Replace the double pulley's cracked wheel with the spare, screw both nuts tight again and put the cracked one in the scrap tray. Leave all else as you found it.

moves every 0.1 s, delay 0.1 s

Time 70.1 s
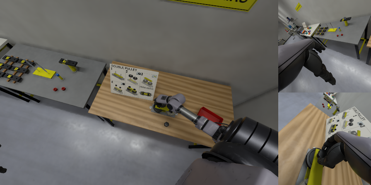C563 R546728333502600500410502543031t519523624i522568624m505569624r488543556l472540551e604643262 L351643243500600500568500427096t515512623i526395624m505394625r484394622l460398603e424632182

R496500506500443502500t500536487i499486496m500488495
R495500506500440502500
R495500506500440502500
R494500506499440502500
R494500506499441502500
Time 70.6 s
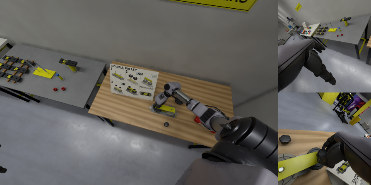C563 R547728334502600500417502444030t522525624i523570625m505569624r488543556l472540551e594642283 L351643243500600500568500427096t515512623i526395624m505394625r484394622l460398603e424632182

R493500505499440501500
R492500504500439501500
R492500503500439501500
R492500502500443500500
R492500502499462500500
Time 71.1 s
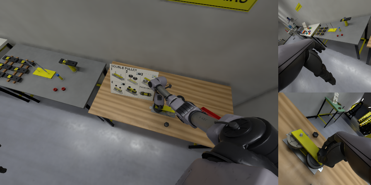C563 R547728335500600500511500401030t521528623i523573625m505573625r488543556l472540551e564644292 L351643243500600500568500427096t515512623i526395624m505394625r484394622l460398603e424632182

R493500501499484500500t499532487i498479495m500482494
hold
Rt499531487i498479494
R498500500500500500500t498529488m500482494
hold
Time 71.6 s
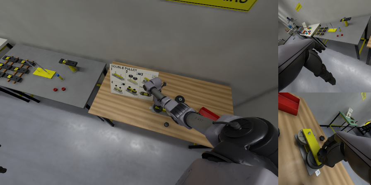C563 R546728335501600499534499406030t521529623i523574626m505573625r488543556l472540551e557644291 L351643243500600500568500427096t515512623i526395624m505394625r484394622l460398603e424632181

hold
hold
R499500500
Rt500530488i498480495
hold
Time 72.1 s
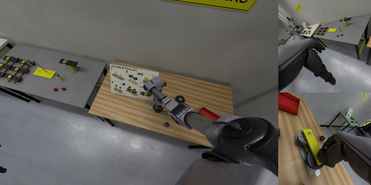C563 R547728335501600499534499406030t519528623i523573625m505573625r488543556l472540551e557645291 L351643243500600500568500427096t515512623i526395624m505394625r484394622l460398603e424632181

hold
hold
R500500500t502530487
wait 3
R496500501t501519494i499488498m500489497
R493500501501500501500t500503500i500498500m500498500
R493500501t500499500i500500499m500501500
R494501500500501501500i500500499
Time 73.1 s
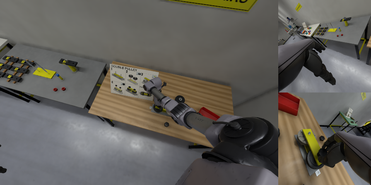C563 R547728335501600500534499406032t520528623i523574626m505574626r488543556l472540551e557645291 L351643243500600500568500427096t515512623i526395624m505394625r484394622l460398603e424632181

Rt499499500i500499500
R497500500500502500500t499499500i500499500m500500499
R498500500500503500500t499496500i500501500m500503500
R498500501500508500500t497488500i500504500m500508500r500498504l500499503
R499500501501528500500m500506500r500497506l500499504
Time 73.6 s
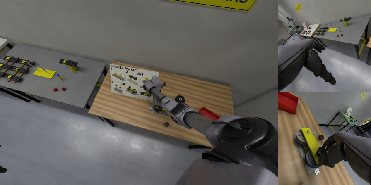C563 R545728335500600500532499405038t520525624i523578626m505577625r488543556l472540551e557644291 L351643243500600500568500427096t515512623i526395624m505394625r484394622l460398603e424632181

R501500501501548500500t497493501i500503500m500502500r500498507l500499504
R503500500500557500500i500500499m500498500r500500506l500499505
R501500499500560501500i500498499m500497500r500500504
R501500499500562502500t499500500l500499503
R501500499500562502500i500499500r500500501
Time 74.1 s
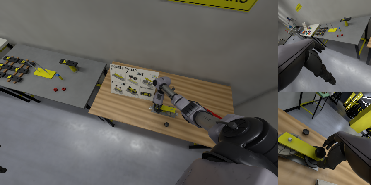C563 R545728335501600501454502411051t516514625i524581625m505580625r489540565l473538558e575644291 L351643243500600500568500427096t515512623i526395624m505394625r484394622l460398603e424632181

R501500500500560502500
R500500499500560502500
R501500499500558502500
R500500498500555501500
R500499499501553501500
